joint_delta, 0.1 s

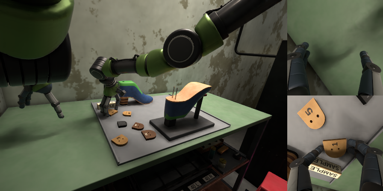R joints -22 42 38 -40 -81 -84, 675 -57 25, 0 1 -100, -40 92 0, 61, tips 0 -39 145, 12 40 146, -12 39 146. L joints 5 38 57 27 -112 40, 690 223 92, 25 -2 -97, -72 -67 -18, 126, tips 0 75 145, 12 -74 147, -12 -74 147. Torso joints 682. Base. Camera 96 241 342, 71 -62 -33, -64 -77 9

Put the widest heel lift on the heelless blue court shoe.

R501500492500506503479t500510499i500490499m500490499 L500501498500501500500 B500500500
